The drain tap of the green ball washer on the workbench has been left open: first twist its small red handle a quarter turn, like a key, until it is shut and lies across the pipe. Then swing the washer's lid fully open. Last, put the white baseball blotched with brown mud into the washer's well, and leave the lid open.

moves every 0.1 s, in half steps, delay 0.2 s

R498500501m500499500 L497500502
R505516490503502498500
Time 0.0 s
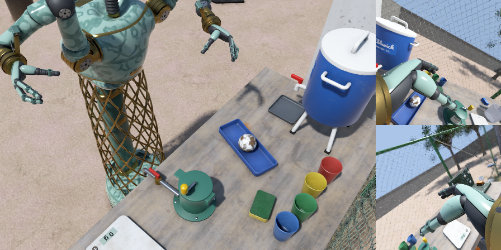C550 R413653404596519481482494402080t513490603i518589604m503590605e419623451 L527676466472531409404499529080t513510603i518411604m503411605e515652566

R517542471510506496500t500501500i500499500
R531564451516510495500t500503501i500498501m500499500
R539580437520514495500t500509503i500494502m500497501e532526445 L500500500
R541592433524518497500t500507502i500495501m500497500e540534443
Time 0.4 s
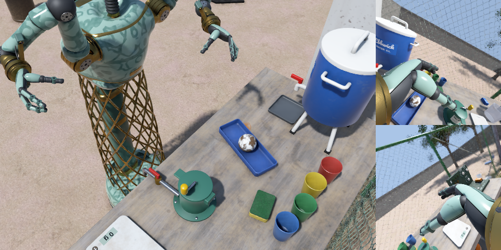C550 R416659400596518479479499402080t513490603i518588605m503589605e420624448 L527676466472531409404499529080t513510603i518411604m503411605e515652566

R542596434525520499500t500502501i500499500m500499500e542538451
R541598440527522502500t500501500e550540460
R538600447530526507500t500508501i500499500m500498500e562544471
R537596456533530512500t500501500i500501499m500496500
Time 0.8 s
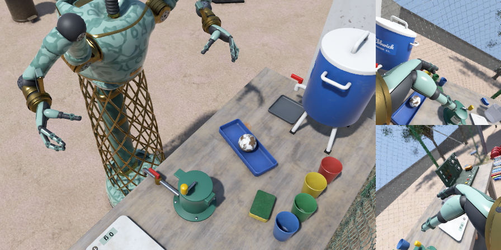C550 R426679384593521470467517407075t513496605i518582606m503586605e427631437 L527676466472532409404499529080t513510603i518411604m503411605e515652566

R533592466534530517500i500502499m500496500
R529584478531530521500t500497498i500504498m500496500
R522576489531530523500t500500499i500504498m500496500
R516568500532530525500t500502499m500496500
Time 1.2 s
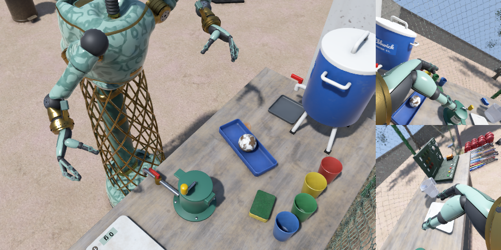C550 R434701374582539459446534423070t513498605i517579607m503583605e440640433 L527676466472532409404499529080t513510603i518411604m503411605e515652566

R513562506531528528500t500501500i500505499m500500499
R509556515530526531500t500510501i501500500m500497500
R505552523530526531500t500503500i500503498m500497500
R502546529527524533500t500503500i500494499m500495501
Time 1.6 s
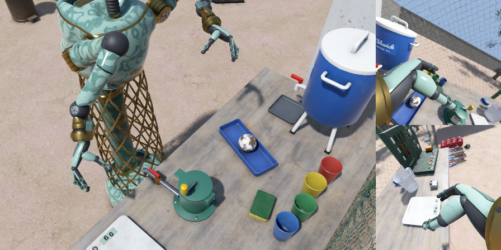C550 R438716374562564455424536446068t513500605i517581607m503580605e452646439 L527676466472531409404499529080t513510603i518411604m503411605e515652566

R501544537526522535500t500501500i500497500m500498500
R502542546526522535500t500513499i500495501m500495499
R503540555525520536500t500502500i500499500m500496500
R506540567523516538500t500502500i500493499m500495500
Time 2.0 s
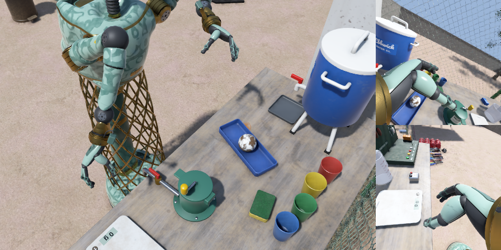C550 R438728382535585461408523468059t513505605i518577606m504575605e452644441 L527676466472531409404499529080t513510603i518411604m503411605e515652566

R510538578520510537500t500499500m500496501
R517536581514498531500t500502500i500493499m500495500e531530509
R526534580505488523500m500496500e531528516
R520524560499488514500t500504500i500497500e516520504
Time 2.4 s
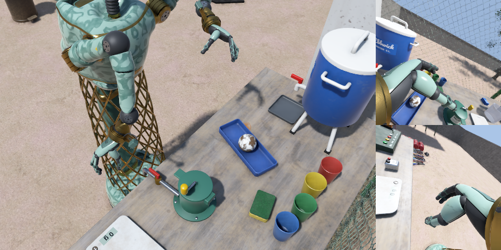C550 R440736397506596473402501479048t513509605i518571606m504570606e453646440 L527676466472532409404499529080t513510603i518411604m503411605e515652566

R507510526t501514498i500491499m500495499e490508476
Rt500501500i500499500m500499500e474500457
R493502497502498499500e469502453
Rt499497500i500501500m500499500e470506455
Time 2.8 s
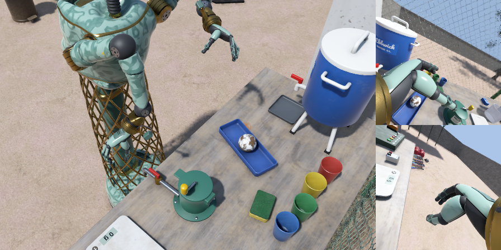C550 R444740408499596473404491473034t513517604i518563605m504565605e456650441 L528676467472531409404499529080t513510603i518411604m503411605e515652566

R512508516493488500500e501512490
R536518539485470498500
R546522545480460494500t500504500i500498500m500499500e554528554
R545520536478458490500t500501500i500500501e541530540
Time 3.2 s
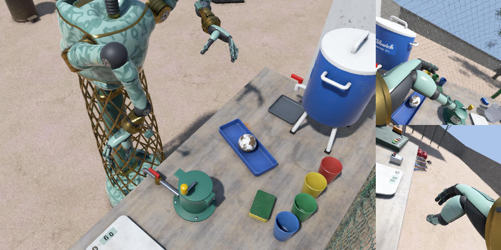C550 R446742409502595470406491466037t513515604i518564605m504564605e452651434 L527676465472532409404499529080t513510603i518411604m503411605e515652566

R542518523477460486500t500503500i500499500e529536520
R538518512480460482500t501513498i500492499m500495499e521540508
R535518504480460482500t500502500i500496500m500496500e517542501
R535516504480462482500t501509498i500493499m500496499e513548494
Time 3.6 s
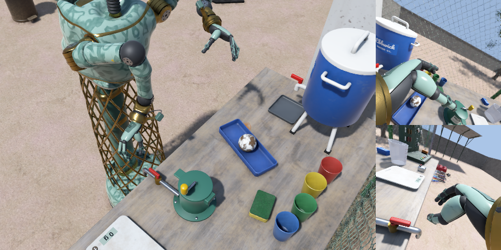C550 R458745416521588457421489440033t513517604i518563605m504563605e461657443 L528676467472531409404499529080t513510603i518411604m503411605e515652566

R525510503487474487500t500495501i500501501m500500501e507534496
R509504504
hold
Ri500501500
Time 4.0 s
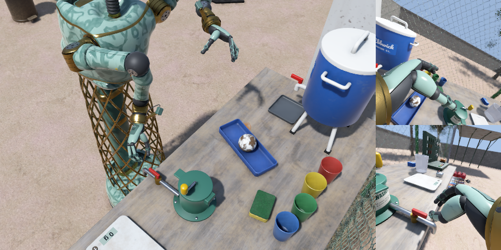C550 R465748417540580455435489424023t513523604i518558605m504560605e464666443 L527676466472532409404499529080t513510603i518411604m503411605e515652566

hold
hold
hold
R493500497
